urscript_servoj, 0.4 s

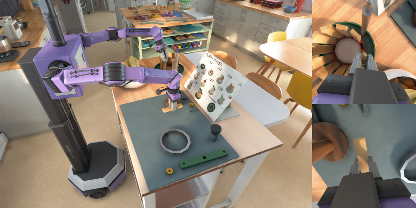R joints 106 23 45 62 -34 -77 34, 637 -226 969, 1 2 -100, 22 -98 -1, 26. L joints 87 38 97 60 -61 -87 3, 694 252 1057, 27 -26 -93, -68 -73 0, 20. Torso joints 828. Base. Camera 401 -1021 1674, 13 76 -64, 98 -18 -1
servoj([1.8503, 0.4039, 0.7934, 1.0756, -0.5985, -1.3382, 0.5940]) # right
rq_move(184) # right
servoj([1.5177, 0.6675, 1.6963, 1.0545, -1.0691, -1.5112, 0.0538]) # left
rq_move(201) # left
set_torso([0.828])
set_base([0.000, 0.000, 0.0000])

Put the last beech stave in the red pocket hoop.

servoj([2.0854, 0.5526, 0.9008, 1.3803, -0.5972, -1.3682, 0.5184]) # right
rq_move(252) # right
servoj([1.6359, 0.7163, 1.7325, 1.1539, -0.9357, -1.6678, 0.2713]) # left
set_torso([0.826])
set_base([0.000, 0.000, -0.0002])
